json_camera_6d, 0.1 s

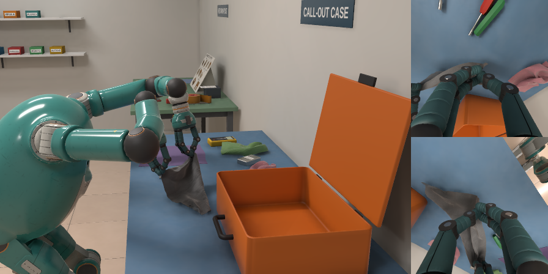R -148 110 1515, 18 95 27, -82 0 57, 0, tips 0 -4 145, 12 1 146, -12 4 147. L -54 54 1636, 21 97 12, 84 -25 48, 0, tips 0 3 146, 12 -4 146, -12 -3 147. Base. Camera 1419, -1 -96 -27
{"right": {"position": [-0.148, 0.110, 1.515], "rotation": [-0.543, 0.323, -0.775, -0.820, -0.002, 0.573], "gripper": 0.000, "thumb": [0.000, -0.004, 0.145], "index": [0.012, 0.001, 0.146], "middle": [-0.012, 0.004, 0.147]}, "left": {"position": [-0.054, 0.054, 1.636], "rotation": [-0.496, -0.003, 0.868, 0.842, -0.246, 0.480], "gripper": 0.000, "thumb": [0.000, 0.003, 0.146], "index": [0.012, -0.004, 0.146], "middle": [-0.012, -0.003, 0.147]}, "base": [0.000, 0.000, 0.000]}

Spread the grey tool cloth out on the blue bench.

{"right": {"position": [-0.136, 0.091, 1.499], "rotation": [-0.460, 0.357, -0.813, -0.853, 0.079, 0.517], "gripper": 0.000, "thumb": [0.000, 0.021, 0.130], "index": [0.012, -0.017, 0.136], "middle": [-0.012, -0.018, 0.135]}, "left": {"position": [-0.053, 0.037, 1.629], "rotation": [-0.562, 0.032, 0.827, 0.782, -0.306, 0.543], "gripper": 0.000, "thumb": [0.000, -0.024, 0.128], "index": [0.012, 0.016, 0.135], "middle": [-0.012, 0.019, 0.135]}, "base": [0.000, 0.000, 0.000]}
